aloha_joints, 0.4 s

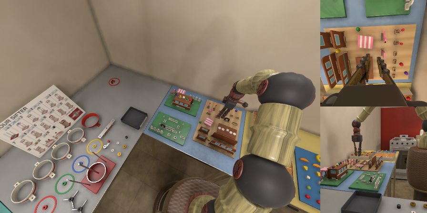R joints 12 29 25 82 1 44 -88, 651 -129 126, -1 1 -100, 97 -25 -1, 22. Torso joints 273. Base. Camera 51 206 935, 57 12 -81, 21 -98 0
[0.213, 0.511, 0.431, 1.438, 0.019, 0.765, -1.540, 0.17, 0.273, 0.000, 0.000, 0.000]

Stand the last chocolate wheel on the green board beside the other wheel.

[0.314, 0.648, 0.404, 1.301, 0.017, 0.785, -1.641, 0.17, 0.273, 0.000, 0.000, 0.000]
